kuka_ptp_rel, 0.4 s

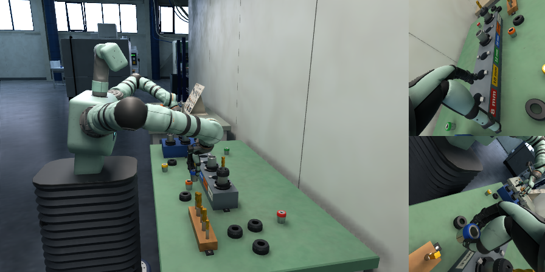R joints 95 92 -97 105 -63 80 66, 409 -304 160, 0 -1 -100, -29 96 -1, 25, tips 13 19 104, 20 57 105, 5 56 105. L joints 98 94 -95 131 100 -40 20, 425 216 172, 1 0 -100, -65 76 -1, 81, tips 13 10 103, 20 -88 105, 5 -90 106. Torso joints 224. Camera 239 -1313 576, 19 95 -26, 98 -20 1

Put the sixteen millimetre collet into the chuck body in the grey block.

R: PTP_REL {A1 3.34, A2 -15.55, A3 4.22, A4 -5.76, A5 0.97, A6 -6.55, A7 17.70}
R: GRIP(9.9)
R: SET_thumb({thumb_x 0.1, thumb_y 1.0, thumb_z -0.9})
R: SET_index({index_x 0.2, index_y -1.2, index_z -1.1})
R: SET_middle({middle_x 0.5, middle_y -1.4, middle_z -1.2})
L: PTP_REL {A1 -5.74, A2 13.32, A3 0.36, A4 -2.58, A5 23.41, A6 -1.22, A7 -35.14}
